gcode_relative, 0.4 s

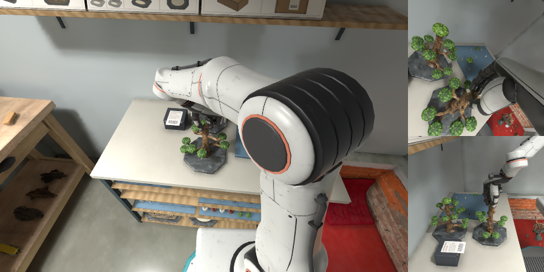R 559 169 227, 1 1 -100, 48 -88 0, 18, tips 21 46 177, 34 85 178, 9 85 178, -14 57 93, -30 55 83. Base. Camera 19 160 786, 65 2 -76, 3 -100 0

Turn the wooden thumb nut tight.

G91 G1 X2.0 Y0.4 Z0.4 A-0.1 B0.0 C-43.2 S1.9
M100 (thumb) 0.1 1.8 -0.2
M100 (middle) 0.0 -1.7 0.3
M100 (ring) 0.1 -0.2 -3.2
M100 (little) 0.4 1.1 -3.1
